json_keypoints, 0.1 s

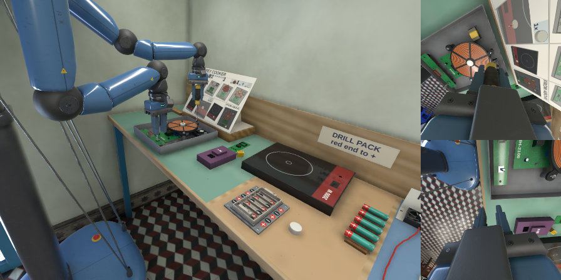R 349 -138 972, 1 0 -100, 99 15 0, 24. L 642 2 1040, 1 -1 -100, 83 -56 1, 30. Base. Camera -2 -820 1295, 61 66 -43, 76 -65 7
{"right": {"points": [348.0, -138.2, 1091.8, 326.9, -141.5, 971.7, 370.4, -135.1, 971.9]}, "left": {"points": [641.3, 2.5, 1160.0, 662.8, -12.2, 1040.2, 621.4, 15.8, 1039.8]}, "base": [0.0, 0.0, 0.000]}

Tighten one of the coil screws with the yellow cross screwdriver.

{"right": {"points": [349.2, -138.0, 1091.6, 327.9, -141.4, 971.5, 371.4, -135.0, 971.7]}, "left": {"points": [643.1, 4.1, 1153.7, 647.2, -5.1, 1033.7, 638.4, 13.0, 1033.7]}}
